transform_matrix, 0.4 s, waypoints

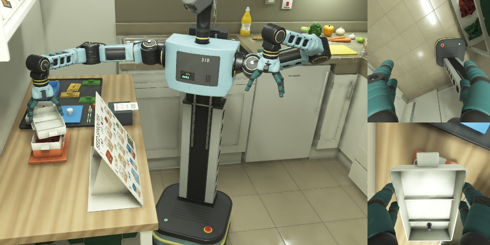R 458 -564 155, 0 -1 -100, -69 73 0, 107, tips 19 -62 131, 19 61 132, -19 61 132, -19 -62 132. L 260 309 325, 0 0 -100, -8 -100 0, 112, tips 19 66 131, 19 -66 131, -19 -66 131, -19 66 131. Base. Camera 1667 347 927, -84 -22 -49, -27 96 4
right matrix: -0.727 -0.686 -0.005 0.458 -0.686 0.727 -0.006 -0.564 0.007 -0.001 -1.000 0.155; gripper: 0.107; thumb: 0.019 -0.062 0.131; index: 0.019 0.061 0.132; middle: -0.019 0.061 0.132; ring: -0.019 -0.062 0.132
left matrix: 0.997 -0.081 -0.003 0.260 -0.081 -0.997 0.002 0.309 -0.003 -0.002 -1.000 0.325; gripper: 0.112; thumb: 0.019 0.066 0.131; index: 0.019 -0.066 0.131; middle: -0.019 -0.066 0.131; ring: -0.019 0.066 0.131
base: 0.000 0.000 0.000

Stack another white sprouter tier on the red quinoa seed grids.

right matrix: -0.902 -0.431 0.001 0.478 -0.431 0.902 0.000 -0.546 -0.001 -0.001 -1.000 0.157; gripper: 0.093; thumb: 0.019 -0.053 0.134; index: 0.019 0.045 0.135; middle: -0.019 0.046 0.135; ring: -0.019 -0.046 0.135
left matrix: 0.997 -0.081 -0.003 0.260 -0.081 -0.997 0.001 0.308 -0.003 0.000 -1.000 0.326
base: 0.000 0.000 0.001
